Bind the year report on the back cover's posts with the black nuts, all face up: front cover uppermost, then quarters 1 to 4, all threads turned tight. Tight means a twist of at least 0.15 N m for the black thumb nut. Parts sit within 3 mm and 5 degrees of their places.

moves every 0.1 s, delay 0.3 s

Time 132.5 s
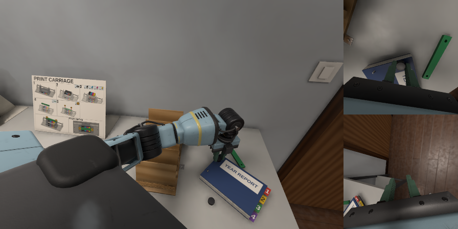C539 R626632252537587534518529406030e612599158 L556646358499600500599501517024e484589331 E540538

L501499500500550498500
L501499500500550498500
L501499500500550499500
L501499500500550499500
L501499500500551499500
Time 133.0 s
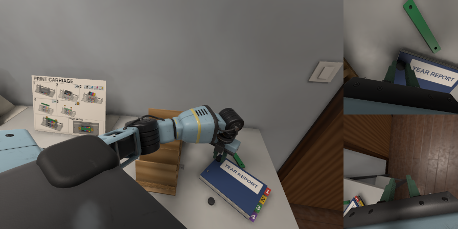C539 R626632252537587534518529406030e612599158 L556646358499600500578501437024e483585334 E540538

L500499500500551499500
L500499500500550499500
L500499500500550499500
L500499500500551499500
L500499500500551500500e500498501
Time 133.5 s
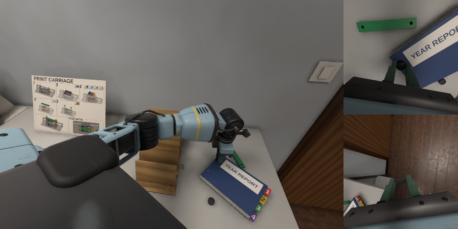C539 R626632252537587534518529406030e612599158 L556646358500600501485501401024e483582336 E540538

L500500500501551499500
L500500499500551499500
L500499500500547500500
L500499500500531500500
hold
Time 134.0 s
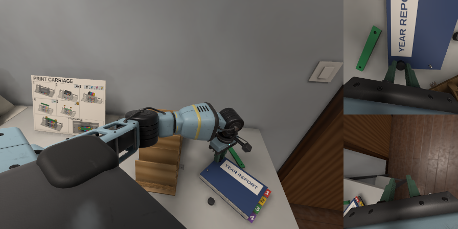C539 R625632252537587533518529406030e612599158 L556646358500600500411501454024e483580337 E540538

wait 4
L499499500
hold
hold
hold
R499495507500494499500
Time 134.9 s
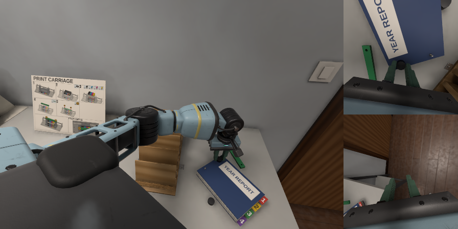C539 R625632252537587534518529406030e612599158 L556646358500600500400500497024e483578337 E540538

R498491515500487498500
R495490521499484498500
R491492523499483499500
R488495525500482499500
R486497527500482499500
R483499528500482500500
